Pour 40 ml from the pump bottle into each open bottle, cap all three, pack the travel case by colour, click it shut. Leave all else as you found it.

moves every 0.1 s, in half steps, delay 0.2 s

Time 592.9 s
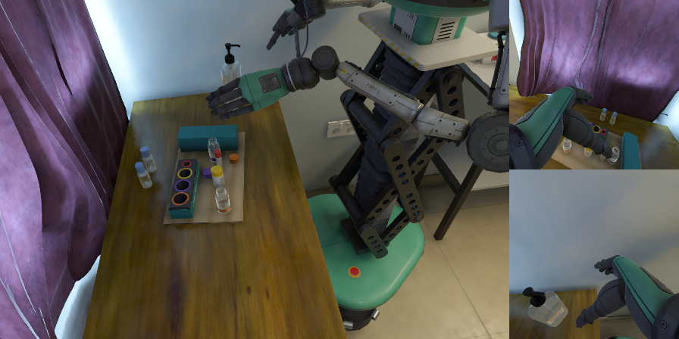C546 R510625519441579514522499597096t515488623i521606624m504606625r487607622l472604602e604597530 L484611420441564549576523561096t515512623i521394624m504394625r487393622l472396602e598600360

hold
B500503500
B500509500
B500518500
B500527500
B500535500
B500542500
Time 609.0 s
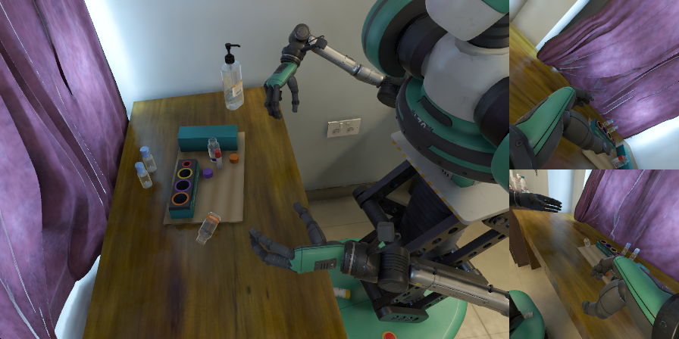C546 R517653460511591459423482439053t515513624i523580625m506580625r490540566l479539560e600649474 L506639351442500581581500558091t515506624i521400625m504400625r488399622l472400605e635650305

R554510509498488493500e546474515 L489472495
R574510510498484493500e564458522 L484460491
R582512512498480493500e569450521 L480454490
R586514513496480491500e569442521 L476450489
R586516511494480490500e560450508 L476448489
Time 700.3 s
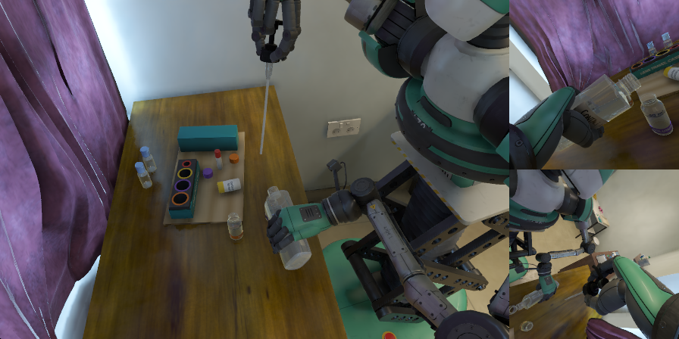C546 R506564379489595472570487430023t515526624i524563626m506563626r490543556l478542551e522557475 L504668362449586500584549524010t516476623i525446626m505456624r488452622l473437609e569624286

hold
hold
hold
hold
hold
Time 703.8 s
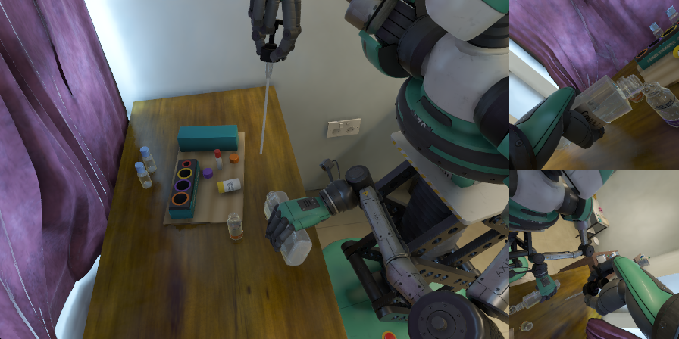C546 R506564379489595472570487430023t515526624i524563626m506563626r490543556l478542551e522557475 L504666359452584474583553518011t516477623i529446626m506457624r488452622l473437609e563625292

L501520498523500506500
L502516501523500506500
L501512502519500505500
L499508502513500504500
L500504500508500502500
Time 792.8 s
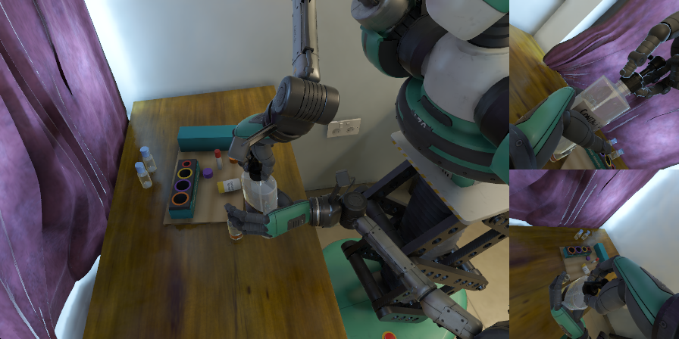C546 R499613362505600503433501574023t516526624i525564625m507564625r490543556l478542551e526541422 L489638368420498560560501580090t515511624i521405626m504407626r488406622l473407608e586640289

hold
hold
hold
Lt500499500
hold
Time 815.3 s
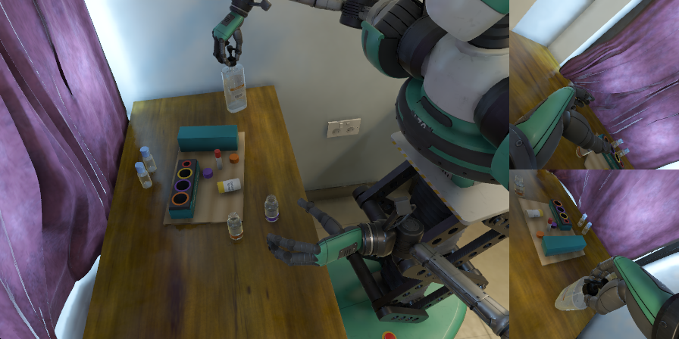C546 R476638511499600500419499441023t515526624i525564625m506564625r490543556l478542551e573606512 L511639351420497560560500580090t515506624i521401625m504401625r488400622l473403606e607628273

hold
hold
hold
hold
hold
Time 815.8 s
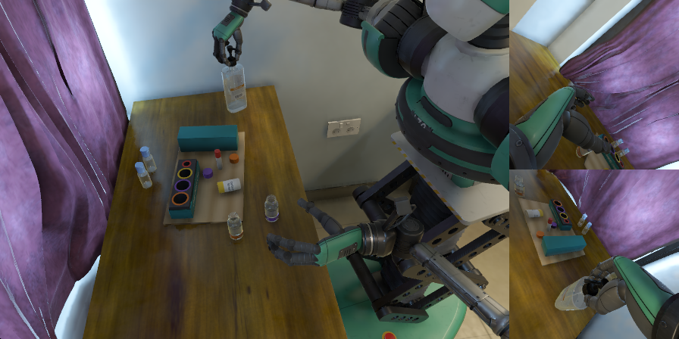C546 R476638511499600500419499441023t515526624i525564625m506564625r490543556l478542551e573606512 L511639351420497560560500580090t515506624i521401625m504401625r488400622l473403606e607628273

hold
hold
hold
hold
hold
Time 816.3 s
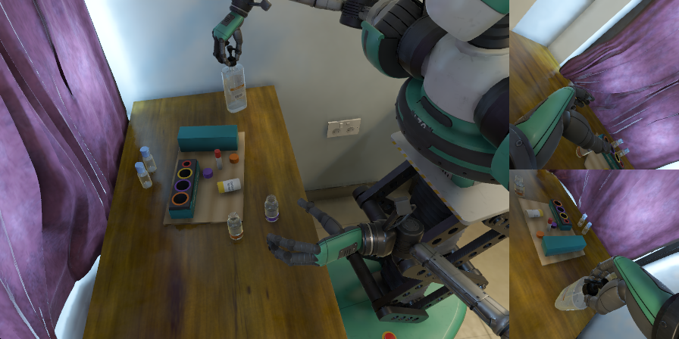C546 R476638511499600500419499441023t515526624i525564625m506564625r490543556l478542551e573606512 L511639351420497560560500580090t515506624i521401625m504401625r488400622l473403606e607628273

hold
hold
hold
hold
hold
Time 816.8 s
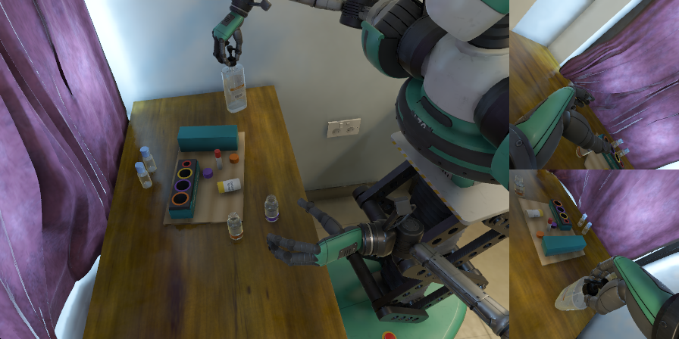C546 R476638511499600500419499441023t515526624i525564625m506564625r490543556l478542551e573606512 L511639351420497560560500580090t515506624i521401625m504401625r488400622l473403606e607628273

hold
hold
hold
hold
hold
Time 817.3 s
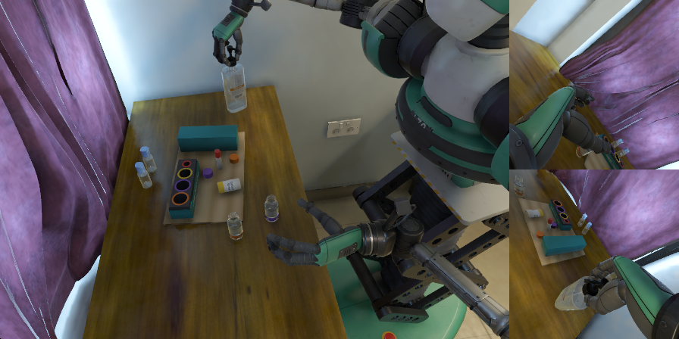C546 R476638511499600500419499441023t515526624i525564625m506564625r490543556l478542551e573606512 L511639351420497560560500580090t515506624i521401625m504401625r488400622l473403606e607628273

hold
hold
hold
hold
hold
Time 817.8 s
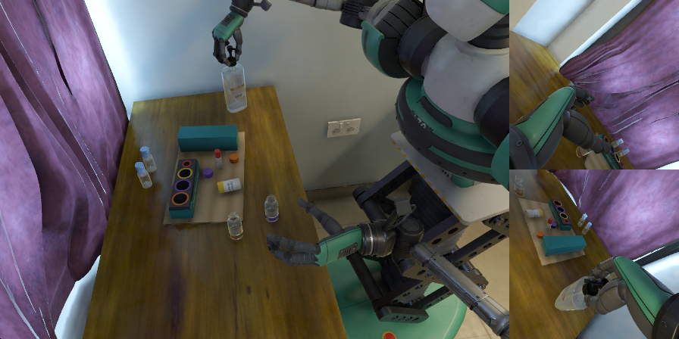C546 R476638511499600500419499441023t515526624i525564625m506564625r490543556l478542551e573606512 L511639351420497560560500580090t515506624i521401625m504401625r488400622l473403606e607628273

hold
hold
hold
hold
hold
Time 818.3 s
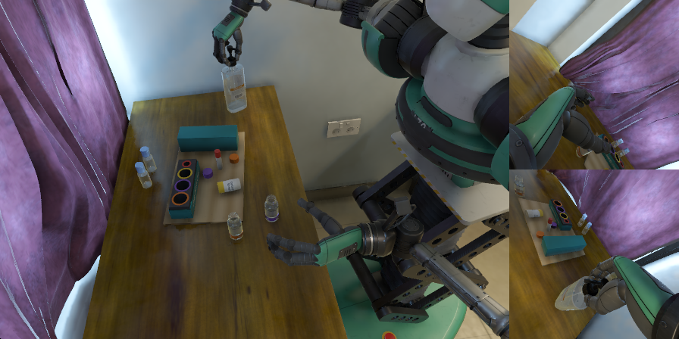C546 R476638511499600500419499441023t515526624i525564625m506564625r490543556l478542551e573606512 L511639351420497560560500580090t515506624i521401625m504401625r488400622l473403606e607628273

hold
hold
hold
Lt500501500i501499500r500503500
Lt500503499i502496499m501497500r500521497l500509503
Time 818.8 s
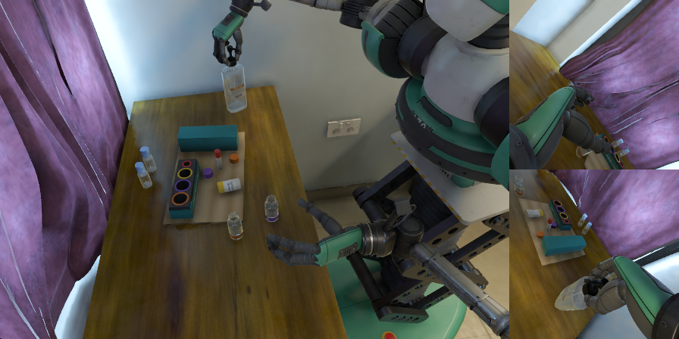C546 R476638511499600500419499441023t515526624i525564625m506564625r490543556l478542551e573606512 L511639351420497560560500580090t515506624i521401625m504401625r488400622l473403606e607628273

Lt500505499i502495499m502495500r501553477l503537499
Lt500505499i502495499m502494500r502554453l507556475
Lr503534450l505544454
Ll502517457
Ll500501477
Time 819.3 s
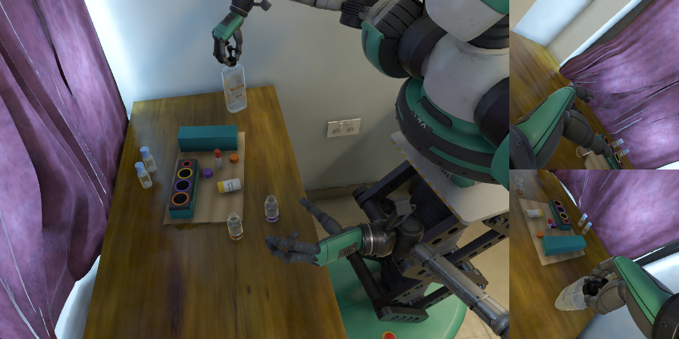C546 R476638511499600500419499441023t515526624i525564625m506564625r490543556l478542551e573606512 L511639351420497560560500580096t515512623i523395624m506395625r489457587l478454595e607628273

Lr500499497l500499492
Ll501500497
Lr500500499
hold
Ll500500499
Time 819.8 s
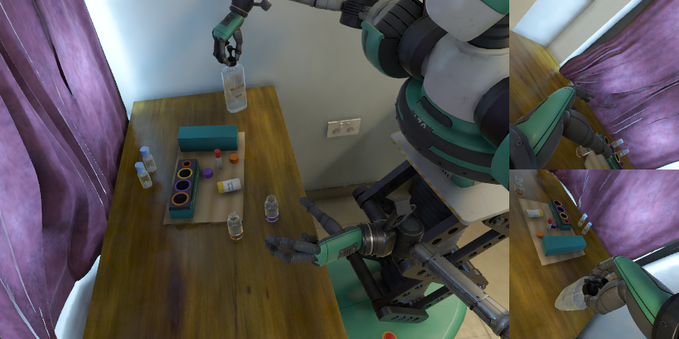C546 R476638511499600500419499441023t515526624i525564625m506564625r490543556l478542551e573606512 L511639351420497560560500580096t515512623i524394624m506394625r490460566l479461560e607628273

hold
hold
hold
hold
hold
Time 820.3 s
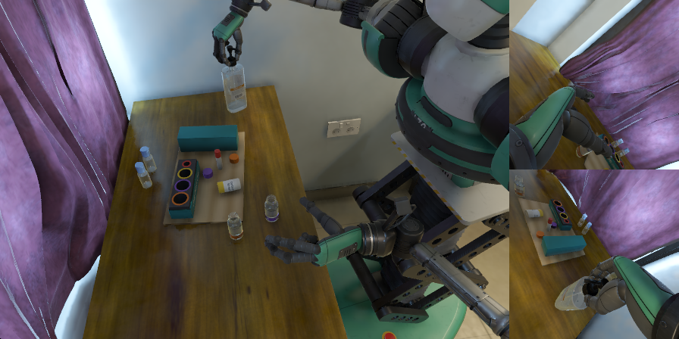C546 R476638511499600500419499441023t515526624i525564625m506564625r490543556l478542551e573606512 L511639351420497560560500580096t515512623i524394624m506394625r490460566l479461560e607628273

hold
hold
hold
hold
hold
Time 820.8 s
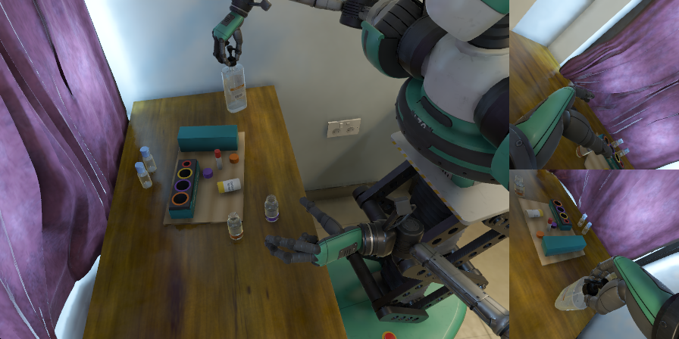C546 R476638511499600500419499441023t515526624i525564625m506564625r490543556l478542551e573606512 L511639351420497560560500580096t515512623i524394624m506394625r490460566l479461560e607628273

hold
hold
hold
hold
hold
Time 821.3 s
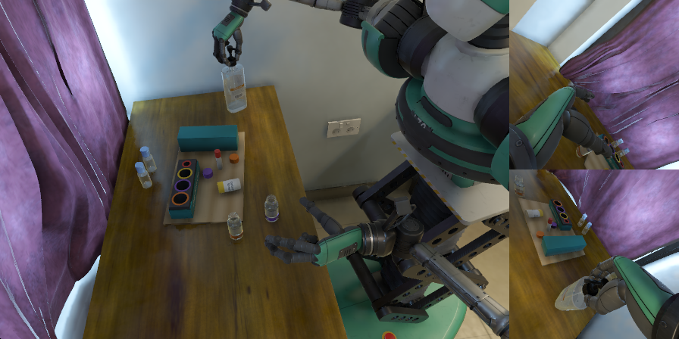C546 R476638511499600500419499441023t515526624i525564625m506564625r490543556l478542551e573606512 L511639351420497560560500580096t515512623i524394624m506394625r490460566l479461560e607628273

hold
hold
hold
hold
hold
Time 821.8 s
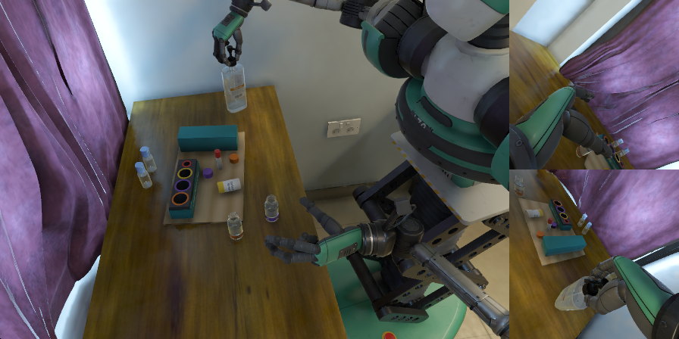C546 R476638511499600500419499441023t515526624i525564625m506564625r490543556l478542551e573606512 L511639351420497560560500580096t515512623i524394624m506394625r490460566l479461560e607628273

hold
hold
hold
hold
hold
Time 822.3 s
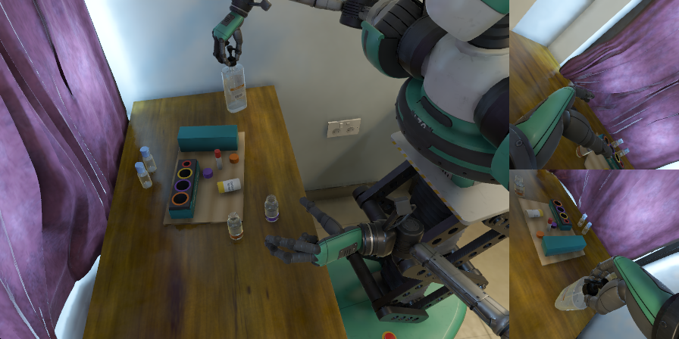C546 R476638511499600500419499441023t515526624i525564625m506564625r490543556l478542551e573606512 L511639351420497560560500580096t515512623i524394624m506394625r490460566l479461560e607628273

hold
hold
hold
hold
hold
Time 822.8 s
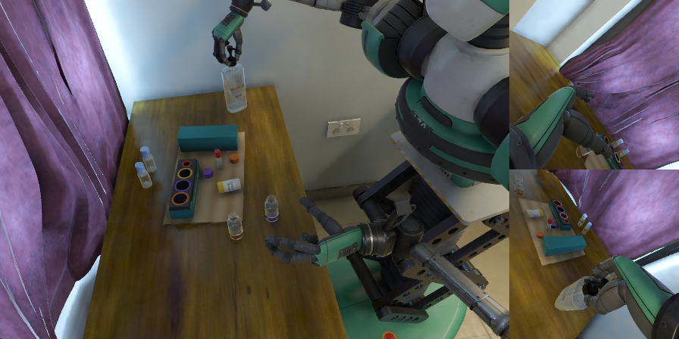C546 R476638511499600500419499441023t515526624i525564625m506564625r490543556l478542551e573606512 L511639351420497560560500580096t515512623i524394624m506394625r490460566l479461560e607628273

hold
hold
hold
hold
Rt501514496i498493498m500494498 L490514507495502495500t500498501i500505501m500503500
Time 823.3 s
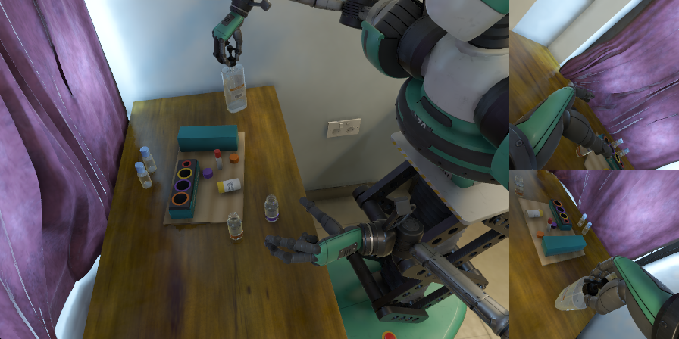C546 R476638511499600500419499441023t515526624i525564625m506564625r490543556l478542551e573606512 L511639351420497560560500580096t515512623i524394624m506394625r490460566l479461560e607628273

Rt500505499i499498499m500498499 L477532516489504489500t500496501i500507501m500505500
Rt500499500i500501500m500501500 L464546523484506481500t500496501i500507501
Rt500499500i500501500 L457558527481508478500t500494501i500505500m501505500e460514516
Rt500499500i500502500m500502500e499508498 L454564533480510476500t500494500m501505500e451514520
R502498501t500498500i500503500m500503500 L454564533478508473500t500492501i500502500m500503500
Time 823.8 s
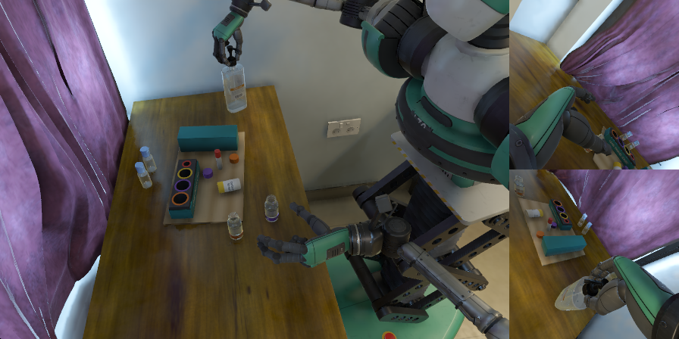C546 R476638511499600500419499441026t515524624i525565625m506565625r490543556l478542551e573606512 L506647355423511563563501578093t515508624i524402626m506399625r490460566l479461560e603630275

R502474501t500495500i500508500m500508500r500499501l500499501 L456560531480508476500t500499500i500499500m500502500
R501446498500498500500t500490500i500513500m500513500r500499502 L459554528481508478500i500499500
R499424481500490500500t500486500i500516500m500516500r500498506l501498505 L469542521486506482500t500502500
R501418461500478500500t500484500i499516500m500516500r500499504l501499504 L480528513491504487500
R500444432500458500500t500490500l501498504 L490514506493502494500
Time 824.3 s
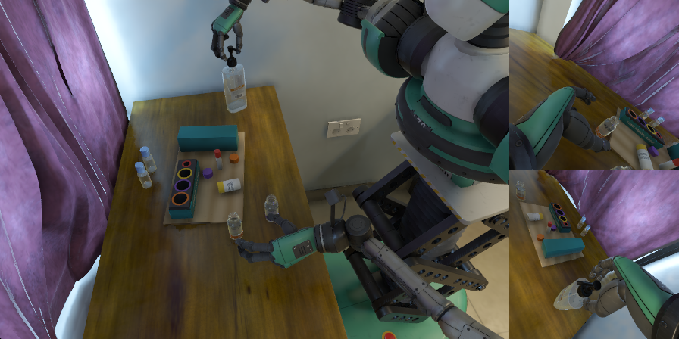C546 R476630510500600500420500440045t515516624i525576625m506576625r490542557l478541552e572605512 L494664364433537564569500572084t515503625i524403625m506403625r490460566l479461560e590634281

R501476407500442500500r500498503l501498503e463476498
R502494395500436500500r500498503l501499503e463468498
R503498393498434499500r500499503
R503502391498434499500r500500502
R501500390498434499500l500501501
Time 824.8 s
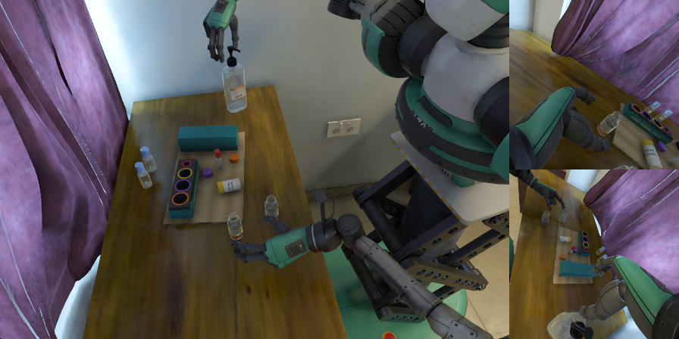C546 R476620485500600500462500408070t515504624i524589625m506589625r490539564l479538558e562595512 L492667365435543563570500571085t515503625i524403625m506403625r490460566l479461560e587635283

R501500392500434500500r500501501
R501502392500432500500r500501501 L500500500
R501508392498430499500
R501518401498428499500
R501544421498426499500e423478448
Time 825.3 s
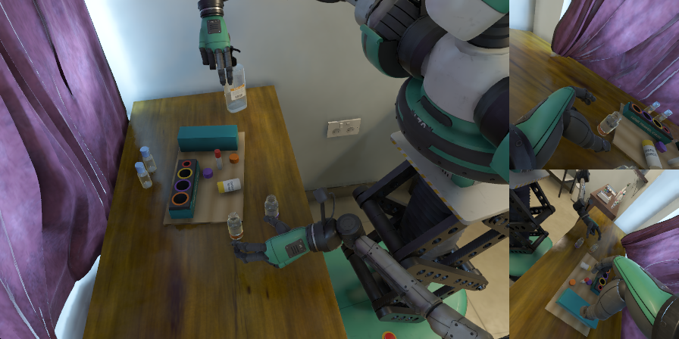C546 R476621455500600501525501403070t515504624i524589625m506589625r490540566l479539559e544579505 L492667365435543563570500571085t515503625i524403625m506403625r490460566l479461560e587635283

R501568444500424500500
R500590469500426500500
R499602489498430499500
R500606500498434499500
R499606502500434500500e456520448
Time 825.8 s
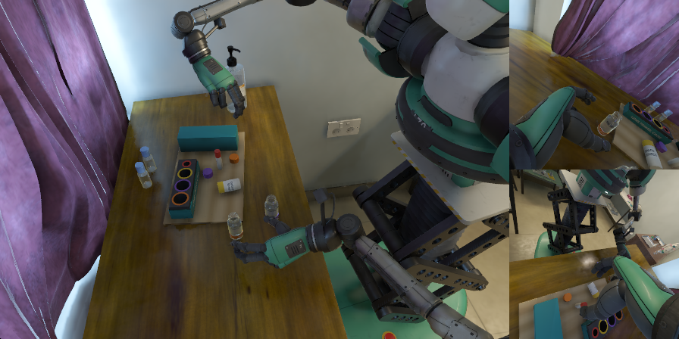C546 R477641442500600500581500442070t515504624i524589625m506589625r490540566l479539559e526578490 L492667365435543563570500571085t515503625i524403625m506403625r490460566l479461560e587635283

R500602500502436501500
R498594499501440502500
R500574500499454502500
R500550500500468500500
R500524500500482500500
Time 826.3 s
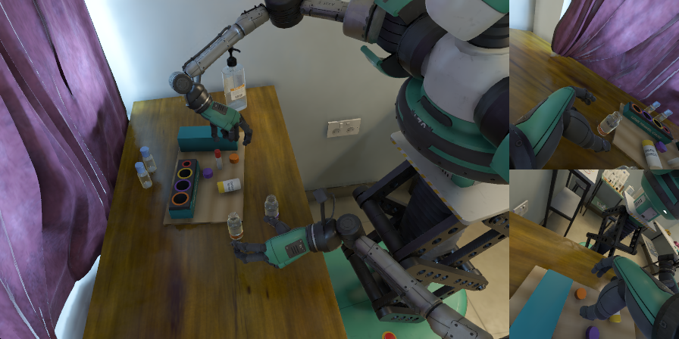C546 R477666442500600500600500490070t515504624i524589625m506589625r490540566l479539559e517584479 L492667365435543563570500571085t515503625i524403625m506403625r490460566l479461560e587635283

hold
R500500500
hold
hold
R500498500
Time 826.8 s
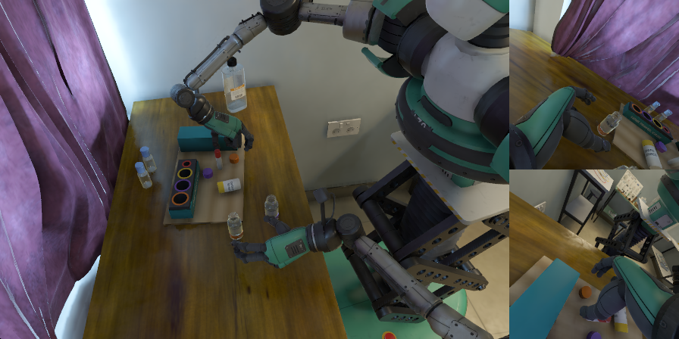C546 R477671442500600500600500501070t515504624i524589625m506589625r490540566l479539559e515587475 L492667365435542563570500571085t515503625i524403625m506403625r490460566l479461560e587635283

hold
hold
hold
hold
hold
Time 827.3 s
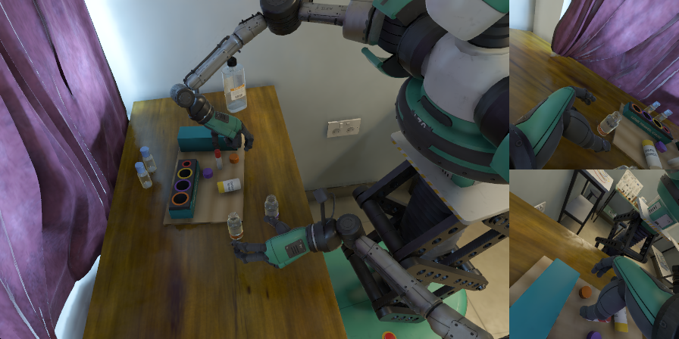C546 R476671442500600500600500501070t515504624i524589625m506589625r490540566l479539559e515587475 L492667365435543563570500571085t515503625i524403625m506403625r490460566l479461560e587635283

hold
hold
hold
hold
hold
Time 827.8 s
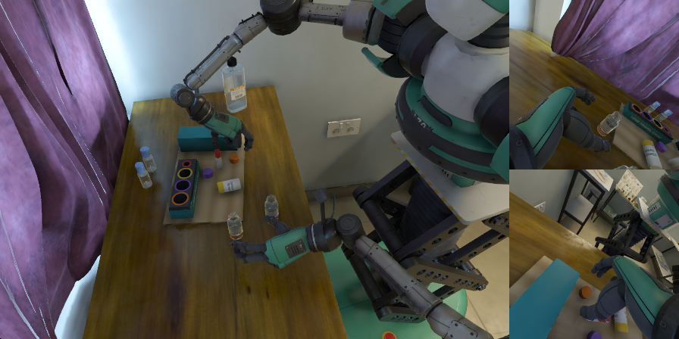C546 R476671442500600500600500501070t515504624i524589625m506589625r490540566l479539559e515587475 L492667365435543563570500571085t515503625i524403625m506403625r490460566l479461560e587635283

hold
hold
hold
hold
hold
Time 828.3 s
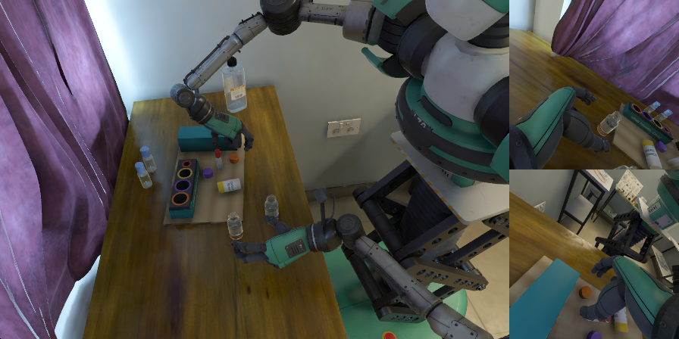C546 R476671442500600500600500501070t515504624i524589625m506589625r490540566l479539559e515587475 L492667365435543563570500571085t515503625i524403625m506403625r490460566l479461560e587635283

hold
hold
hold
hold
hold
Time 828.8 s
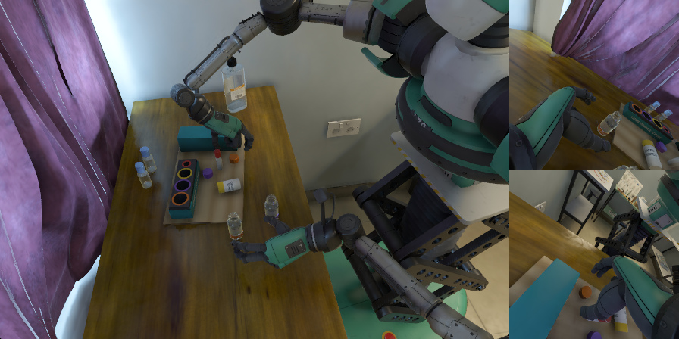C546 R476671442500600500600500501070t515504624i524589625m506589625r490540566l479539559e515587475 L492667365435543563570500571085t515503625i524403625m506403625r490460566l479461560e587635283

hold
hold
hold
hold
hold
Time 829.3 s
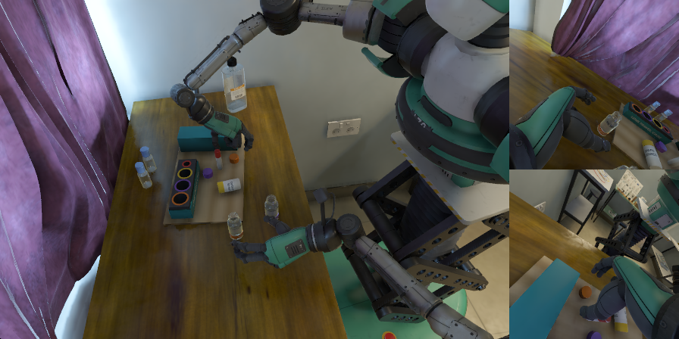C546 R476671442500600500600500501070t515504624i524589625m506589625r490540566l479539559e515587475 L492667365435543563570500571085t515503625i524403625m506403625r490460566l479461560e587635283

hold
hold
hold
hold
hold
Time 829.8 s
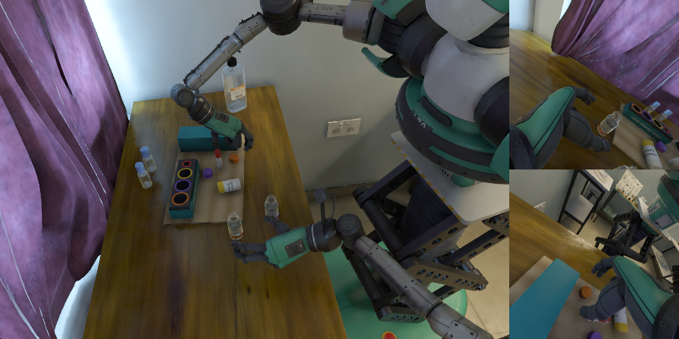C546 R476671442500600500600500501070t515504624i524589625m506589625r490540566l479539559e515587475 L492667365435543563570500571085t515503625i524403625m506403625r490460566l479461560e587635283

hold
hold
hold
hold
hold
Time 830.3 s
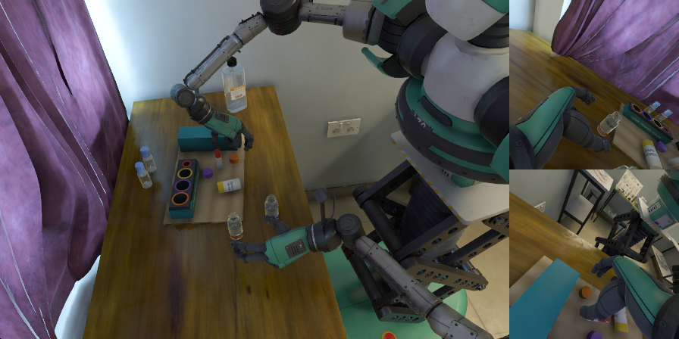C546 R476671442500600500600500501070t515504624i524589625m506589625r490540566l479539559e515587475 L492667365435543563570500571085t515503625i524403625m506403625r490460566l479461560e587635283

hold
hold
hold
hold
hold
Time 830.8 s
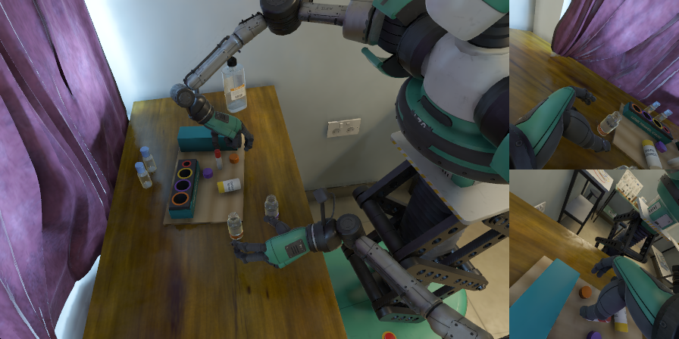C546 R476671442500600500600500501070t515504624i524589625m506589625r490540566l479539559e515587475 L492667365435543563570500571085t515503625i524403625m506403625r490460566l479461560e587635283

hold
hold
hold
hold
hold
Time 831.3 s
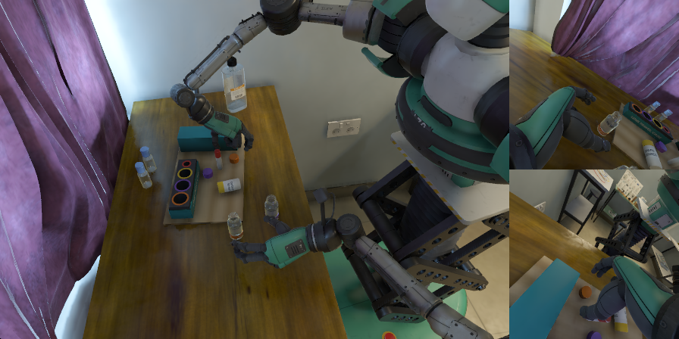C546 R476671442500600500600500501070t515504624i524589625m506589625r490540566l479539559e515587475 L492667365435543563570500571085t515503625i524403625m506403625r490460566l479461560e587635283

hold
hold
hold
hold
hold
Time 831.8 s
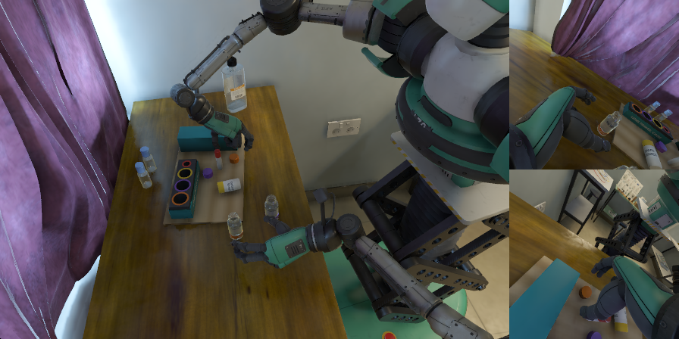C546 R476671442500600500600500501070t515504624i524589625m506589625r490540566l479539559e515587475 L492667365435543563570500571085t515503625i524403625m506403625r490460566l479461560e587635283

hold
hold
hold
hold
hold
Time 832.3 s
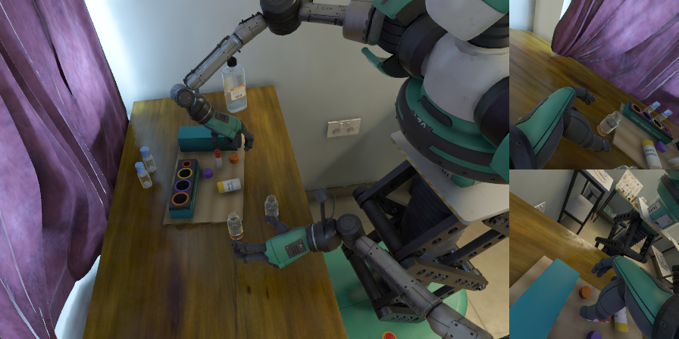C546 R476671442500600500600500501070t515504624i524589625m506589625r490540566l479539559e515587475 L492667365435543563570500571085t515503625i524403625m506403625r490460566l479461560e587635283

hold
hold
hold
hold
hold
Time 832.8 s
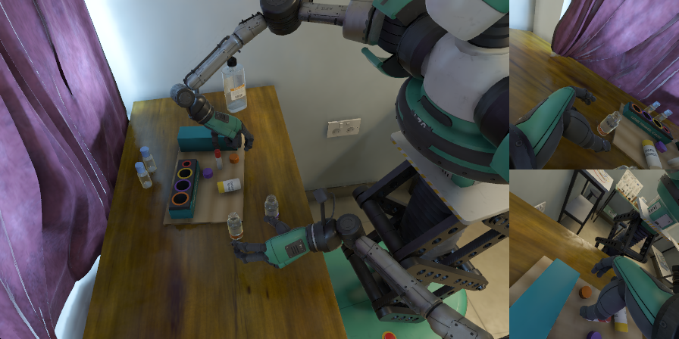C546 R476671442500600500600500501070t515504624i524589625m506589625r490540566l479539559e515587475 L492667365435543563570500571085t515503625i524403625m506403625r490460566l479461560e587635283

hold
hold
hold
hold
hold
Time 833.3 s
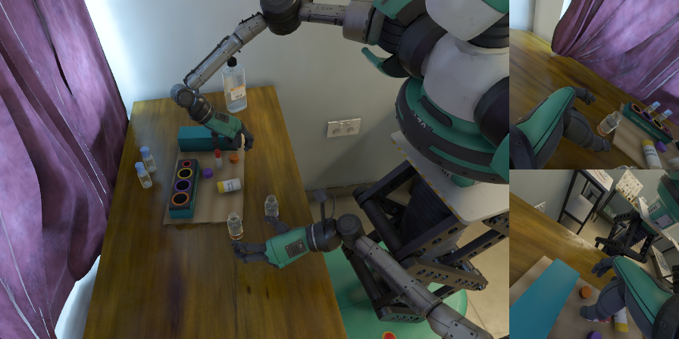C546 R476671442500600500600500501070t515504624i524589625m506589625r490540566l479539559e515587475 L492667365435543563570500571085t515503625i524403625m506403625r490460566l479461560e587635283

hold
hold
hold
hold
hold
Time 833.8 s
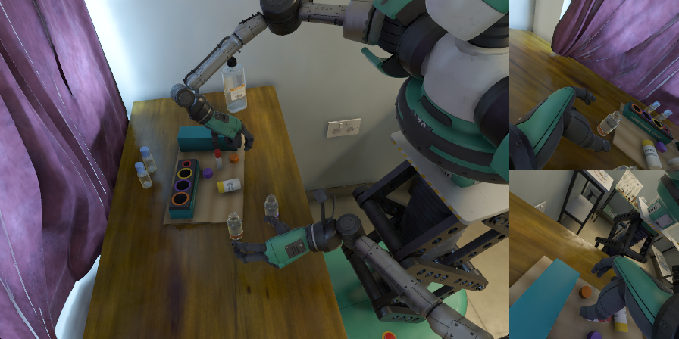C546 R476671442500600500600500501070t515504624i524589625m506589625r490540566l479539559e515587475 L492667365435543563570500571085t515503625i524403625m506403625r490460566l479461560e587635283

hold
hold
hold
hold
hold
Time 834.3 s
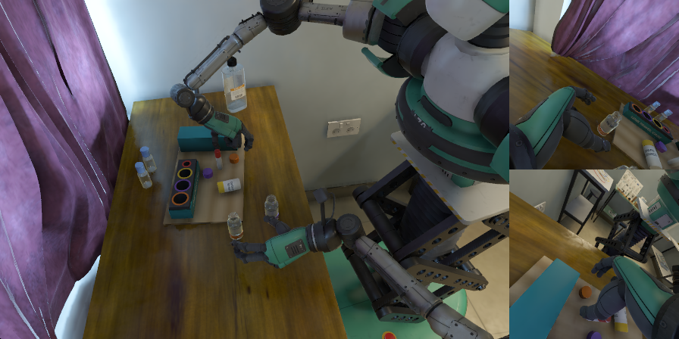C546 R476671442500600500600500501070t515504624i524589625m506589625r490540566l479539559e515587475 L492667365435543563570500571085t515503625i524403625m506403625r490460566l479461560e587635283

hold
hold
hold
hold
hold
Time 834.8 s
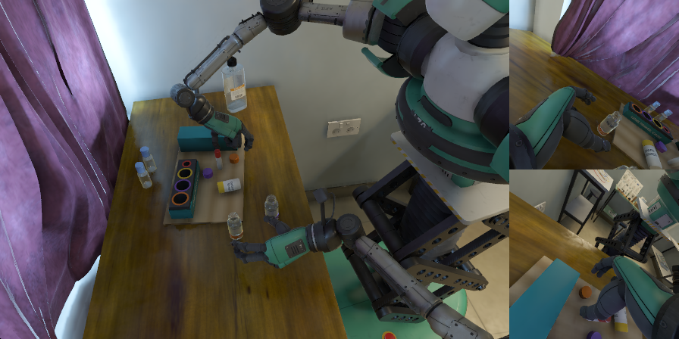C546 R476671442500600500600500501070t515504624i524589625m506589625r490540566l479539559e515587475 L492667365435543563570500571085t515503625i524403625m506403625r490460566l479461560e587635283

hold
hold
hold
hold
hold
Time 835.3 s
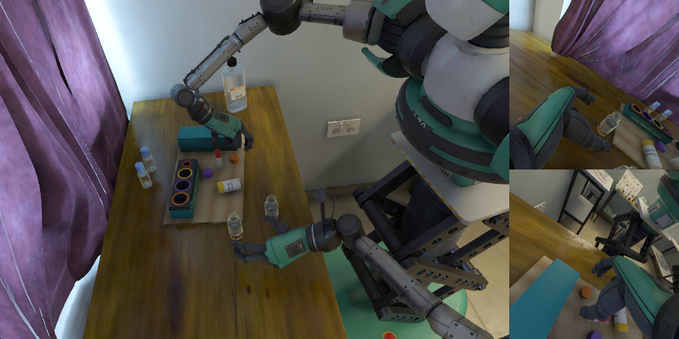C546 R476671442500600500600500501070t515504624i524589625m506589625r490540566l479539559e515587475 L492667365435543563570500571085t515503625i524403625m506403625r490460566l479461560e587635283

hold
hold
hold
hold
hold
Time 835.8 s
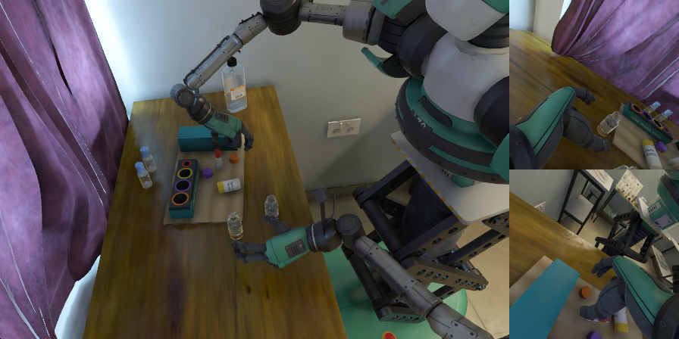C546 R476671442500600500600500501070t515504624i524589625m506589625r490540566l479539559e515587475 L492667365435543563570500571085t515503625i524403625m506403625r490460566l479461560e587635283

hold
hold
hold
hold
hold
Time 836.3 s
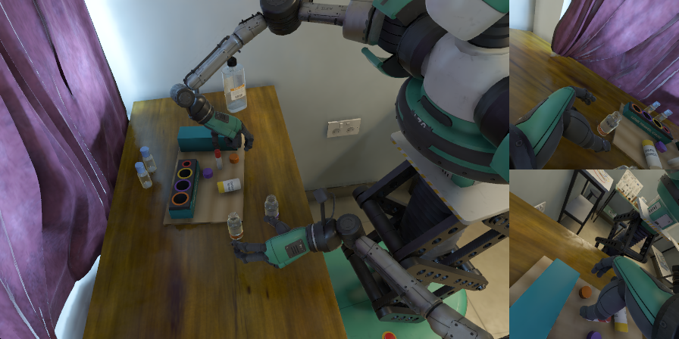C546 R476671442500600500600500501070t515504624i524589625m506589625r490540566l479539559e515587475 L492667365435543563570500571085t515503625i524403625m506403625r490460566l479461560e587635283

hold
hold
hold
hold
hold
